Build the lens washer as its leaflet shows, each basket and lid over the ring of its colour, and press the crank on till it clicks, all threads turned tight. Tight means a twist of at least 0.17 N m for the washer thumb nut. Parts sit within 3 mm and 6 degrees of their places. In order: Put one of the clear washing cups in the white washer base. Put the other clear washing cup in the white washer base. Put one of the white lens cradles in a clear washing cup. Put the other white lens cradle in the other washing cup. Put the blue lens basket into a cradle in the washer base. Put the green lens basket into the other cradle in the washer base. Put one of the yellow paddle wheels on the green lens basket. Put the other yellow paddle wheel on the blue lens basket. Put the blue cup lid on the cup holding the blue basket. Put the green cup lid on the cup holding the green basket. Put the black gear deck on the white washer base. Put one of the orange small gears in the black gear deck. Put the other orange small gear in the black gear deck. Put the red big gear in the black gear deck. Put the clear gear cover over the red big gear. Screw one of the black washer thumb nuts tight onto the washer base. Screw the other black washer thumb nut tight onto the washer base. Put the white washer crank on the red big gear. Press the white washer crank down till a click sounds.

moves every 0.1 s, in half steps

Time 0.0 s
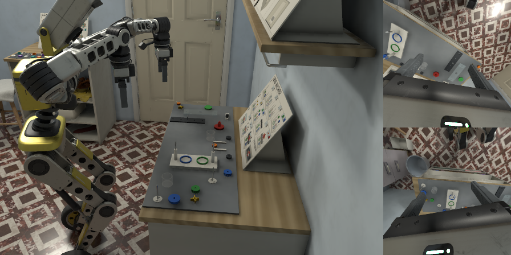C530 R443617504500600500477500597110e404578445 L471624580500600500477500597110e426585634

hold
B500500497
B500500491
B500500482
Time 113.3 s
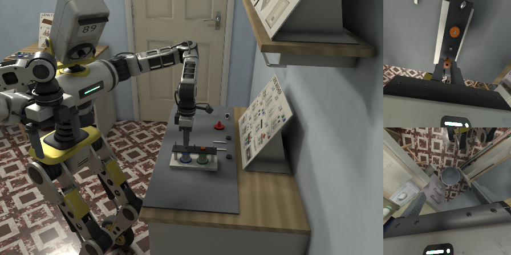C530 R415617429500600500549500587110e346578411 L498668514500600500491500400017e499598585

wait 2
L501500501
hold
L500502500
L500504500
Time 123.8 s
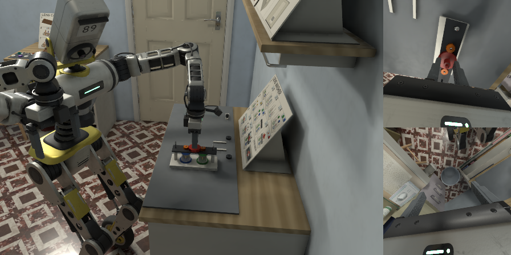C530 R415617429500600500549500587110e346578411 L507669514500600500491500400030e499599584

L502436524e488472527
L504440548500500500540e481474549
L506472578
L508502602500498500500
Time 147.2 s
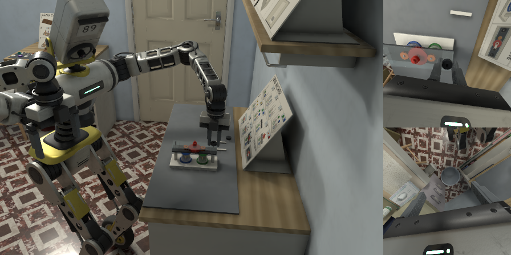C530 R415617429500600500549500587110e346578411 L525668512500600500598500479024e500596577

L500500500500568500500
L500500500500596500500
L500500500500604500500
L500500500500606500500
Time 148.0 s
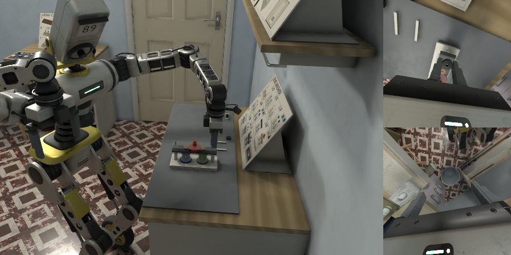C530 R415617429500600500549500587110e346578411 L525668512500600500491500400024e500600578

L500500500500606500500
L500500500500606500500
L500500500500606500500
L500500500500606500500
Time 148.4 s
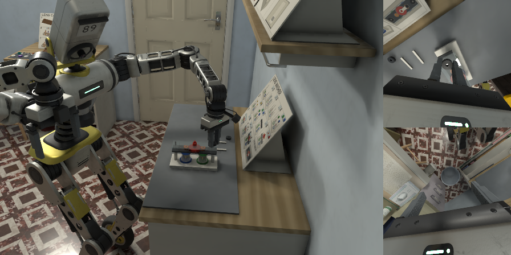C530 R415617429500600500549500587110e346578411 L525668512500600500421500438024e500602578

L500500500500606500500
L500500500500606500500e500500500
L500500500500606500500
L500500500500606500500
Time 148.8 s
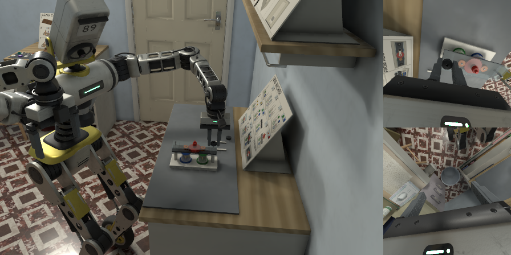C530 R415617429500600500549500587110e346577411 L525668512500600500401500515024e501602579

L500500500500606500500
L500500500500606500500
L500500500500604500500
L500500500500604500500e500500500
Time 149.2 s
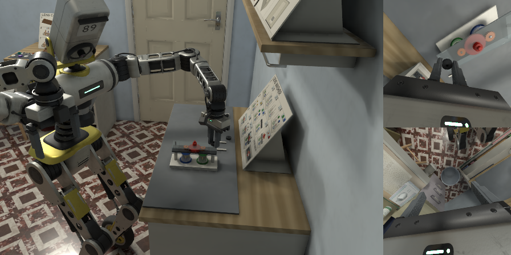C530 R415617429500600500549500587110e346577411 L525668512500600500442500582024e501604579

L500500500500606500500
L500500500500606500500
L500500500500606500500
L500500500500606500500
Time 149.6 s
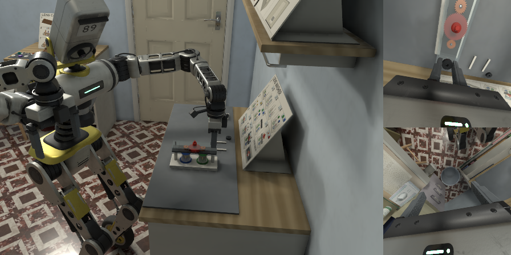C530 R415617429500600500549500587110e346578411 L525668512500600500519500598024e501605579

L500500500500606500500e500500500
L500500500500582500500
L500500500500538500500
hold
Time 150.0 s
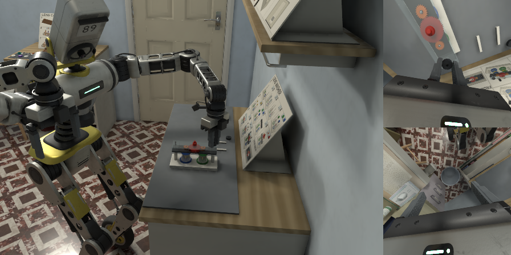C530 R415617429500600500549500587110e346578411 L525668512500600500569500572024e501605579

hold
L500500500501458501510
L500500500501414501508
L500500500500400500500
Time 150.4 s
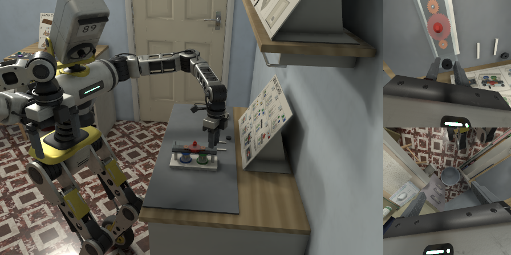C530 R415617429500600500549500587110e346578411 L525668512500600500543500590032e501605579

L500500500500400500500e499492501
L500500500500400500500
L500500500500398500500
L500500500500398500500
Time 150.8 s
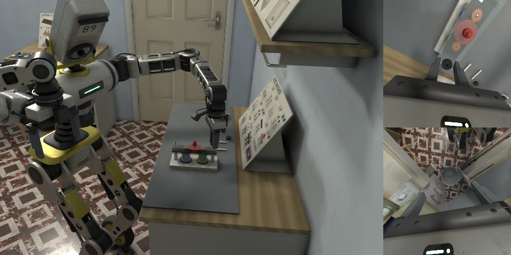C530 R415617429500600500549500587110e346578411 L525668512499600500468500595032e501604579

L500498500500400500500
L500498500501400499500e499488499
L500500500501400499500
L499500499500400500500
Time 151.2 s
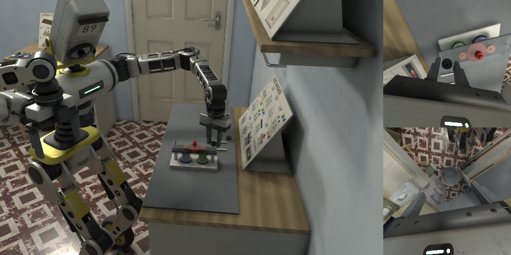C530 R415617429500600500549500587110e346578411 L525668512500600501411500546032e501603579

L500500500500400500500
L500500500500400500500
L500500500500398500500
L500500500500398500500e499488499
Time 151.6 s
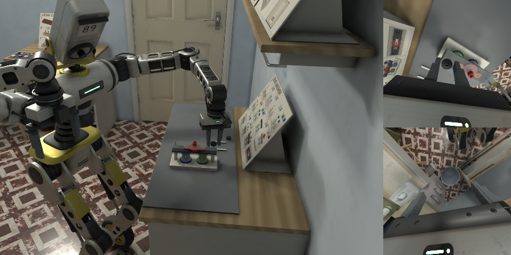C530 R415617429500600500549500587110e346578411 L525668512499600500404499470032e500602579

L500500500501400499500
L500500500501400499500
L500500500500400500500
L500500500500400500500
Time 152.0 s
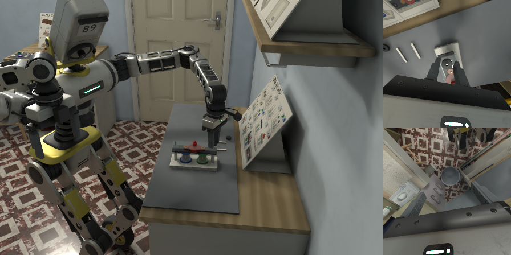C530 R415617429500600500549500587110e346578411 L525668512499600500452500412032e500601578

L500500500500400500500
L500500500500400500500
L500500500500398500500e498488496
L500500500501398499500
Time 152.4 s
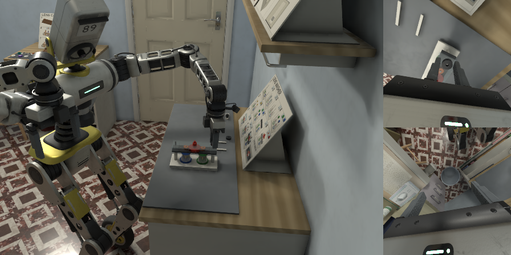C530 R415617429500600500549500587110e346578411 L525668512499600500527500404032e500599578

L500500500501400499500
L500500500500400500500
L500500500500404500500
L500500500500424500500
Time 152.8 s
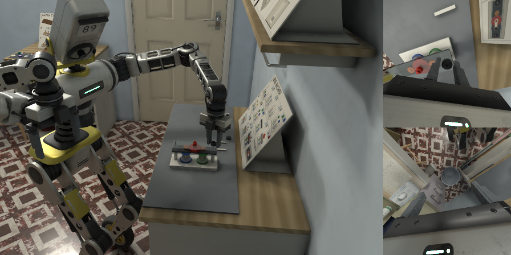C530 R415617429500600500549500587110e346578411 L525668512500600500586500449032e500598577

L500500500500446500500
L500500500500468500500
L500500500500484500500
hold
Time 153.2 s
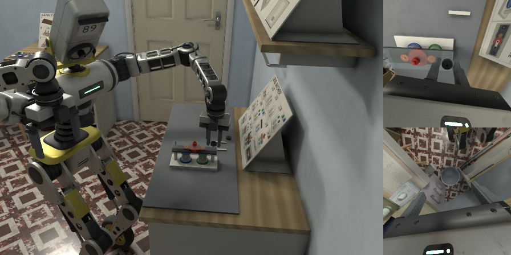C530 R415617429500600500549500587110e346578411 L525668512500600500597500475032e500597577

hold
L500500500500500500468
hold
hold
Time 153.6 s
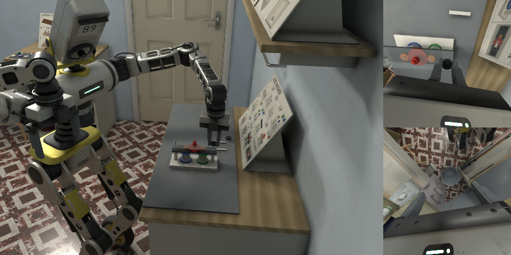C530 R415617429500600500549500587110e346578411 L525668512500600500597500476022e500597577

hold
L500500500500508500500
L500500500500546500500
L500500500500584500500e500500500
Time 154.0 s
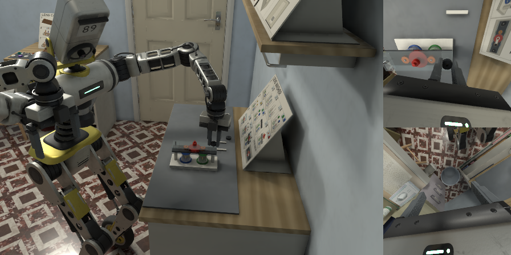C530 R415617429500600500549500587110e346578411 L525668512500600500592500461022e500598577

L500500500500600500500
L500500500500604500500
L500500500500606500500
L500500500500606500500
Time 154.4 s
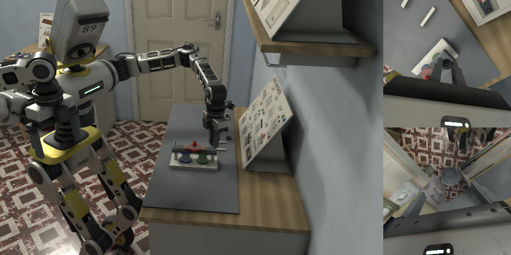C530 R415617429500600500549500587110e346578411 L525668512500600500538500407022e500599578

L500500500499606501500
L500500500500604500500
L500500500500604500500e500500500
L500500500500606500500
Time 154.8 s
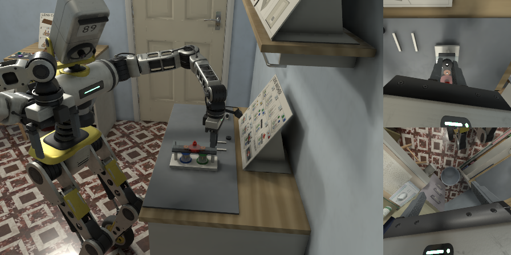C530 R415617429500600500549500587110e346578411 L525668512500600500459500409022e500601578

L500500500500606500500
L500500500500604500500
L500500500500604500500
L500500500500606500500
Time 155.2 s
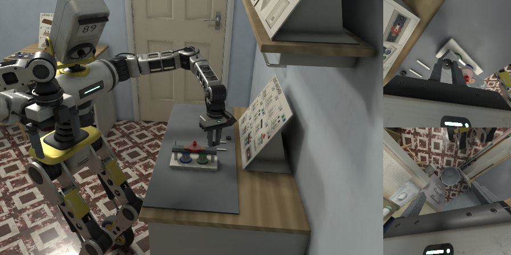C530 R415617429500600500549500587110e346578411 L525668512500600500410500457022e500602579

L500500500500606500500e500500500
L500500500500604500500
L500500500500604500500
L500500500500606500500
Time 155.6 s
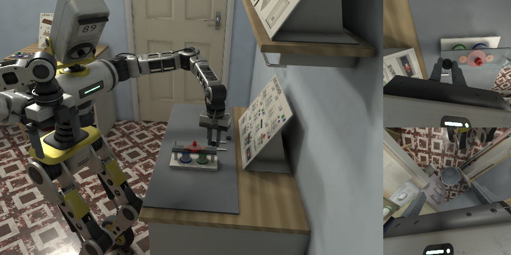C530 R415617429500600500549500587110e346578411 L525668512500600500410500544022e501603579

L500500500500606500500
L500500500500604500500
L500500500500604500500e501500496
L500500500500606500500
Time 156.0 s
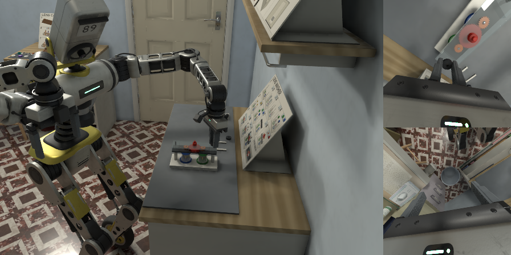C530 R415617429500600500549500587110e346578411 L525668512500600500460500592022e501604579

L500500500500606500500
L500500500500604500500
L500500500500604500500
L500500500500598500500
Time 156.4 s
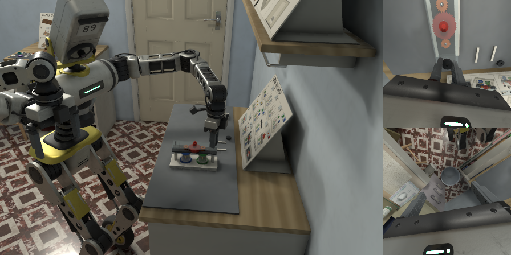C530 R415617429500600500549500587110e346578411 L525668512500600500548500588022e501606579

L500500500500560500500
L500500500500520500500
L500500500500504500500
hold
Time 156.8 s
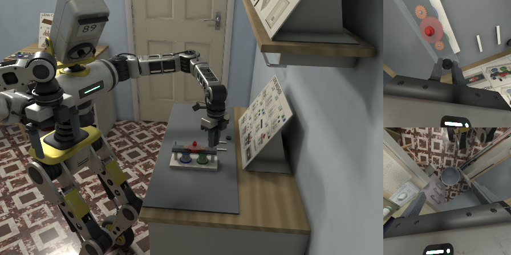C530 R415617429500600500549500587110e346578411 L525668512500600500570500572022e501606579

L500500500500492500510e500492497
L500500500500456500500
L500500500500420500500
L500500500500404500500
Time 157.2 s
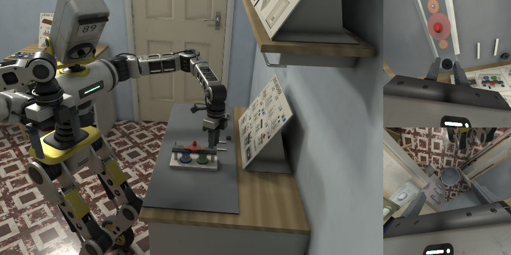C530 R415617429500600500549500587110e346578411 L525668512500600500543500590032e501605579

L500500500500400500500
L500500500500398500500
L500500500500398500500e500492497
L500500500500400500500
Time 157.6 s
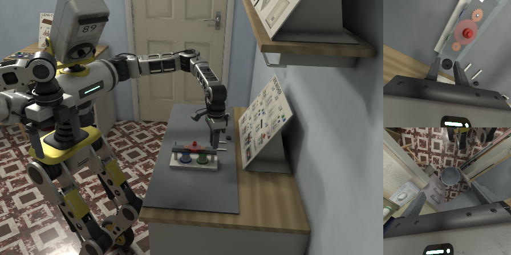C530 R415617429500600500549500587110e346578411 L525668512500600500468500595032e501604579

L500500500500400500500
L500500500500400500500
L500500500500400500500e499488499
L499498499500400500500
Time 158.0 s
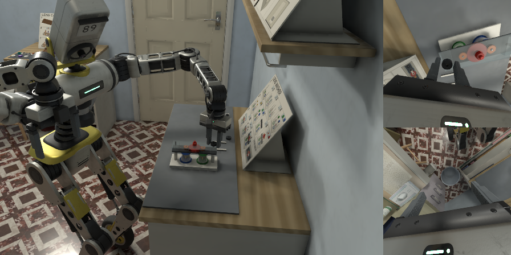C530 R415617429500600500549500587110e346578411 L525669512500600500411500546032e501603579

L499498499500400500500
L500500500500398500500
L500500500500398500500
L500500500500400500500
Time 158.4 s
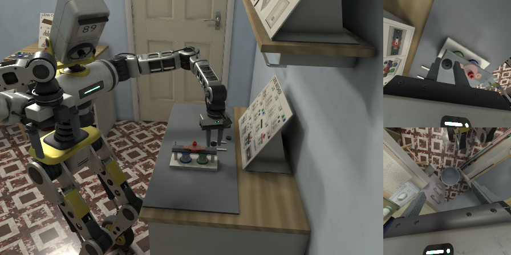C530 R415617429500600500549500587110e346578411 L525668512500600500405500470032e500602579

L500500500500400500500
L500500500500400500500
L500500500501400499500e498486496
L500500500501400499500
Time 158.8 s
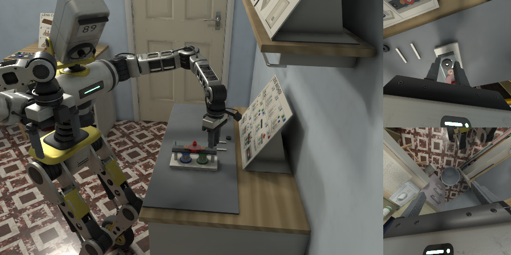C530 R415617429500600500549500587110e346578411 L525668512500600500452500412032e500601578

L500500500500400500500
L499502501500398500500
L500500500500398500500
L500500500500400500500
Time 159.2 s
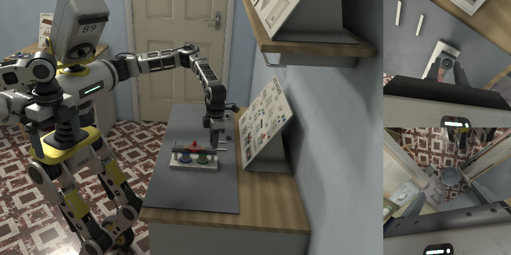C530 R415617429500600500549500587110e346578411 L525668512500600500527500404032e500600578

L500500500500400500500e498488496
L500500500500400500500
L500498500500404500500
L500500500500424500500
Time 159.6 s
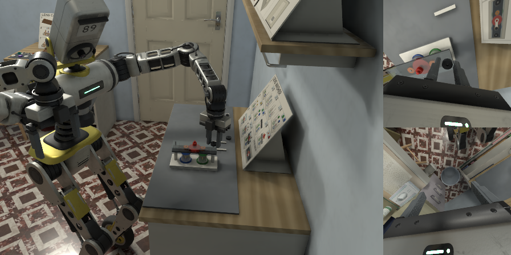C530 R415617429500600500549500587110e346578411 L525668512500600500581500441032e500598578

L500500500500446500500
L500500500500468500500
L500500500500484500500
hold
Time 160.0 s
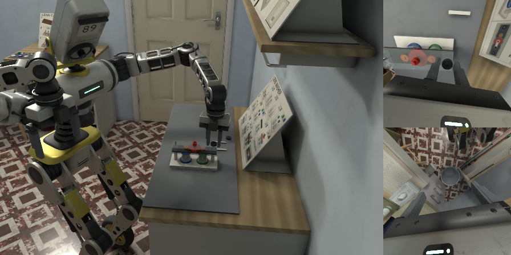C530 R415617429500600500549500587110e346578411 L525668512500600500597500475032e500597577

hold
L500500500500500500468
hold
hold
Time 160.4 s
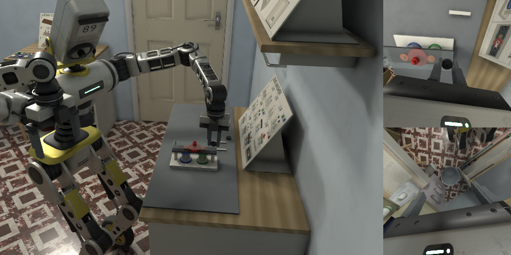C530 R415617429500600500549500587110e346578411 L525668512500600500597500476024e500597577

L500500500
L500500500500508500500
L500500500500546500500
L500500500500584500500
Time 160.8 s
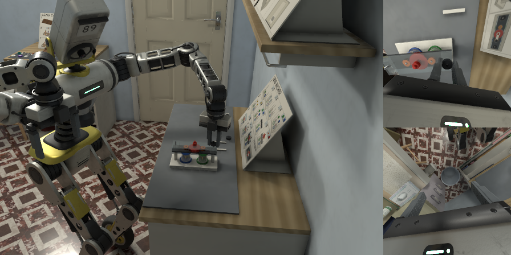C530 R415617429500600500549500587110e346578411 L525668512500600500588500453024e500598578

L500500500500600500500
L500500500500604500500e500500500
L500500500500606500500
L500500500500606500500
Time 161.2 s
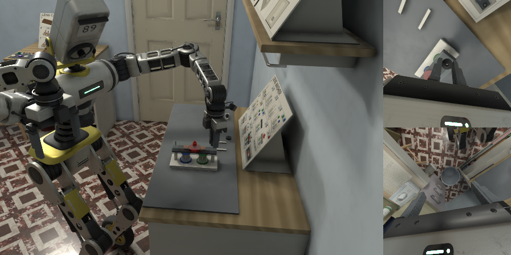C530 R415617429500600500549500587110e346578411 L525668512500600500528500404024e500599578

L500500500500604500500
L500500500500604500500
L500500500500606500500
L500500500500606500500
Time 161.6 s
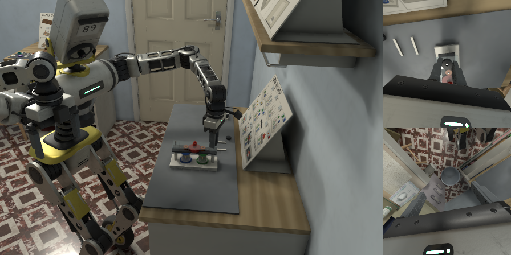C530 R415617429500600500549500587110e346578411 L525668512500600500450500413024e500601579

L500500500500604500500
L500500500500604500500e501500496
L500500500500606500500
L499500499500606500500
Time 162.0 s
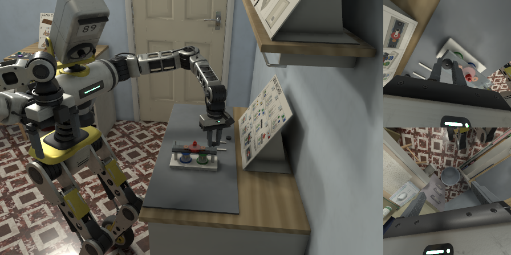C530 R415617429500600500549500587110e346578411 L525668512500600500403500476024e500602579

L499500499500604500500
L499500499500604500500
L500500500500606500500
L500500500500606500500e501500496
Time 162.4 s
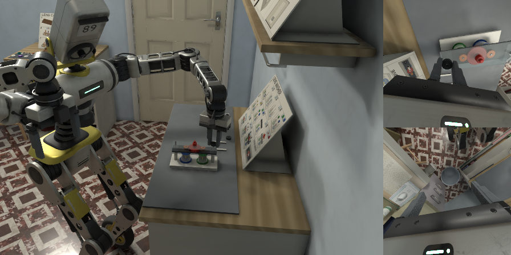C530 R415617429500600500549500587110e346578411 L525668512500600500415500553024e501604579

L499500499500606500500
L499500499500606500500
L499500499500604500500
L499500499500604500500
